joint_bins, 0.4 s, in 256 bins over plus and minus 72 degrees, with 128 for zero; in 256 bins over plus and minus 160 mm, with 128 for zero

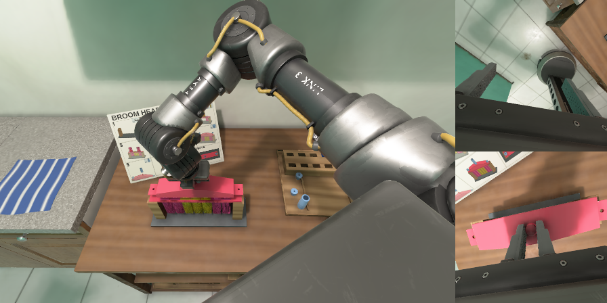R joints 98 6 -121 113 -73 -18 46, 484 -128 242, 30 -17 -94, -50 -87 0, 18. L joints -23 128 23 114 -70 29 134, 420 475 478, 0 0 -100, 0 -100 0, 110. Torso joints 916. Base. Head -30 50. Camera 117 -37 807, 56 -32 -77, -50 -87 0

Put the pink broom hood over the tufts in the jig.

128 127 128 126 128 129 128 0 128 128 128 128 128 128 127 255 128 128 128 128 128 128
